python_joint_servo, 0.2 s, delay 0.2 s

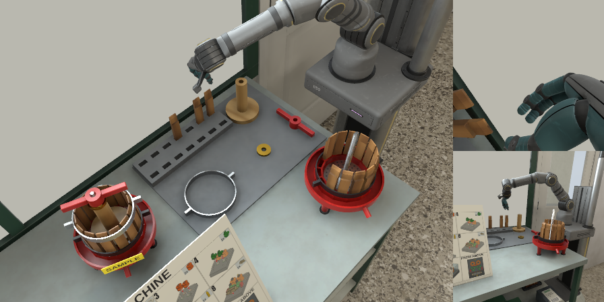R joints -1 40 -25 71 -26 77 71, 482 -233 183, -34 0 -94, 0 -100 0, 27, tips 13 20 105, 20 59 105, 5 59 105. Torso joints 576. Base. Camera 1014 494 1024, -37 -46 -80, -73 69 -6
arm.servo_j([-0.011, 0.695, -0.433, 1.245, -0.455, 1.344, 1.237])
arm.gripper.move(0.027)
arm.move_thumb(0.013, 0.020, 0.105)
arm.move_index(0.020, 0.059, 0.105)
arm.move_middle(0.005, 0.059, 0.105)
torso.move(0.576)
base.move(0.000, 0.000, 0.000)

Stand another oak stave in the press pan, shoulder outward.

arm.servo_j([-0.019, 0.740, -0.433, 1.302, -0.458, 1.261, 1.298])
arm.move_thumb(0.013, 0.019, 0.105)
arm.move_index(0.020, 0.058, 0.105)
